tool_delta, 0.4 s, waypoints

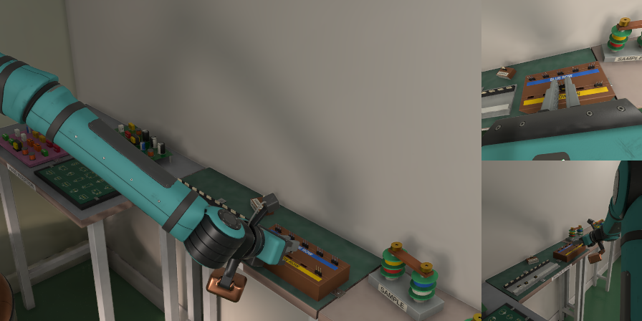R 101 685 962, 63 48 61, 70 -1 -72, 14. Base. Camera 764, 0 46 89, 100 -1 0

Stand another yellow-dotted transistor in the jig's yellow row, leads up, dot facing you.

R487535503499528501496 B500500500
